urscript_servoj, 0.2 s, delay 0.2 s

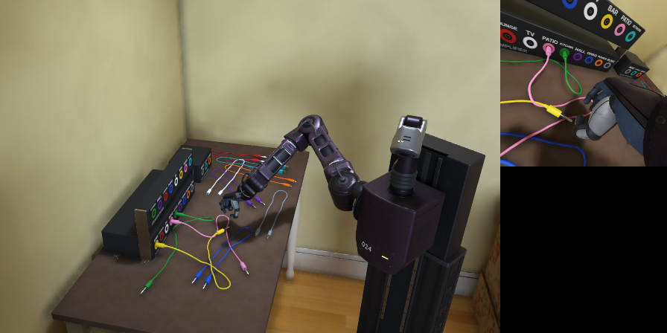R joints 64 124 -97 122 41 -53 117, 204 -568 59, 21 1 -98, 4 -100 0, 14, tips 14 21 91, 14 58 92, 6 36 62, -8 34 55, -18 32 50. Torso joints 576. Base. Camera 1078 572 1054, -57 -67 -48, -76 65 1
servoj([1.1118, 2.1712, -1.6898, 2.1300, 0.7072, -0.9280, 2.0350])
rq_move(212)
set_thumb([0.014, 0.021, 0.091])
set_index([0.014, 0.058, 0.092])
set_middle([0.006, 0.036, 0.062])
set_ring([-0.008, 0.034, 0.055])
set_little([-0.018, 0.032, 0.050])
set_torso([0.576])
set_base([0.000, 0.000, 0.0000])

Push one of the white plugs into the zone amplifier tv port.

servoj([1.1184, 2.1191, -1.6947, 2.1106, 0.6943, -0.9530, 2.0623])
set_thumb([0.013, 0.020, 0.091])
set_middle([0.006, 0.036, 0.061])
